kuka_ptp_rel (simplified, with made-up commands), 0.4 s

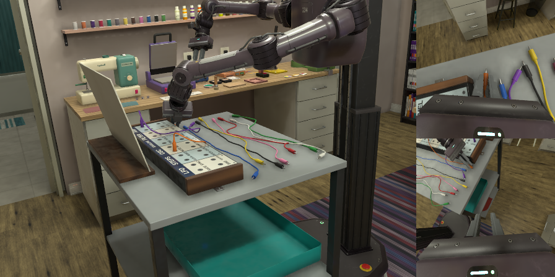R joints 72 95 -64 99 -73 28 -122, 452 -433 207, 32 45 -83, 70 -71 -11, 22. L joints 72 -1 -86 36 -53 16 -152, 625 -114 21, 7 -62 -78, -99 6 -13, 10. Torso joints 785. Base. Camera 817 1404 491, -20 -92 -33, -97 23 -6

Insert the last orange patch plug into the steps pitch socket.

R: PTP_REL {A1 0.00, A2 0.06, A3 -0.01, A4 0.03, A5 0.02, A6 0.03, A7 -0.01}
L: PTP_REL {A1 -0.48, A2 11.30, A3 10.06, A4 19.90, A5 -6.01, A6 -13.73, A7 21.15}
L: GRIP(0.0)
